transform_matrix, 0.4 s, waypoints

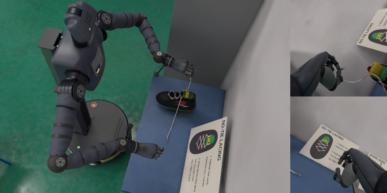R 527 -319 171, 50 17 -85, 86 -1 51, 5, tips 18 33 107, 18 61 108, 6 44 74, -10 40 66, -21 39 60. L 629 141 260, 84 0 -54, -48 44 -75, 0, tips 18 -37 106, 20 -52 108, 6 -44 67, -10 -41 60, -22 -41 54. Base. Camera 519 -818 1637, -8 48 -87, 97 23 4
right matrix: -0.076 0.862 0.501 0.527 0.985 -0.013 0.172 -0.319 0.154 0.506 -0.848 0.171; gripper: 0.005; thumb: 0.018 0.033 0.107; index: 0.018 0.061 0.108; middle: 0.006 0.044 0.074; ring: -0.010 0.040 0.066; little: -0.021 0.039 0.060
left matrix: -0.237 -0.485 0.842 0.629 -0.896 0.443 0.003 0.141 -0.375 -0.754 -0.539 0.260; gripper: 0.000; thumb: 0.018 -0.037 0.106; index: 0.020 -0.052 0.108; middle: 0.006 -0.044 0.067; ring: -0.010 -0.041 0.060; little: -0.022 -0.041 0.054
base: 0.000 0.000 0.000

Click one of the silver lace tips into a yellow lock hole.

right matrix: -0.073 0.869 0.490 0.526 0.986 -0.011 0.167 -0.322 0.150 0.495 -0.856 0.170; thumb: 0.018 0.032 0.107; little: -0.022 0.039 0.059
left matrix: -0.265 -0.423 0.866 0.631 -0.727 0.678 0.109 0.126 -0.634 -0.601 -0.487 0.251; thumb: 0.018 -0.040 0.105; index: 0.020 -0.049 0.106; little: -0.021 -0.041 0.054
